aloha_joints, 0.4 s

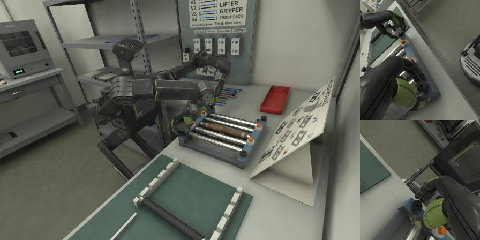R joints 124 7 -125 72 -28 108 34, 416 -79 73, 0 -1 -100, -96 -26 0, 33, tips 15 23 125, 24 71 125, 7 71 125, -10 40 66, -21 39 60. L joints 119 57 -108 100 137 -73 -56, 416 196 72, -1 0 -100, 7 100 0, 33, tips 15 -23 124, 24 -71 125, 6 -71 125, -10 -40 66, -22 -39 59. Torso joints 255. Base. Camera 835 -605 552, -54 66 -52, 81 57 -11
[2.082, 0.998, -1.877, 1.752, 2.385, -1.272, -0.977, 0.35, 0.015, -0.023, 0.124, 0.024, -0.071, 0.125, 0.006, -0.071, 0.125, -0.010, -0.040, 0.066, -0.022, -0.039, 0.059, 2.170, 0.128, -2.185, 1.256, -0.480, 1.890, 0.602, 0.35, 0.015, 0.023, 0.125, 0.024, 0.071, 0.125, 0.007, 0.071, 0.125, -0.010, 0.040, 0.066, -0.021, 0.039, 0.060, 0.255, 0.000, 0.000, 0.000]

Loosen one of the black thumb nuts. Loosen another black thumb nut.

[1.961, 0.796, -1.792, 1.509, 2.486, -1.671, -1.563, 0.35, 0.015, -0.022, 0.124, 0.024, -0.071, 0.125, 0.006, -0.071, 0.125, -0.010, -0.040, 0.066, -0.021, -0.039, 0.059, 2.191, 0.373, -2.189, 1.416, -0.305, 1.503, 1.312, 0.35, 0.015, 0.022, 0.125, 0.024, 0.071, 0.125, 0.007, 0.071, 0.125, -0.010, 0.040, 0.065, -0.021, 0.039, 0.060, 0.256, 0.000, 0.000, 0.000]
